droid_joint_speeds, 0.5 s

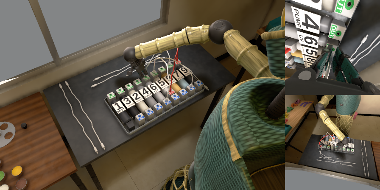R joints 89 -9 63 70 -93 -83 149, 747 226 134, 13 -34 -93, 93 36 0, 13. Torso joints 825. Base. Camera -213 464 1295, 56 -14 -82, -22 -98 2

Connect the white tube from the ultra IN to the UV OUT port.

[-0.03, -0.02, -0.03, -0.03, 0.00, 0.03, 0.00, 1.00, 0.000, 0.000, 0.000, 0.000]
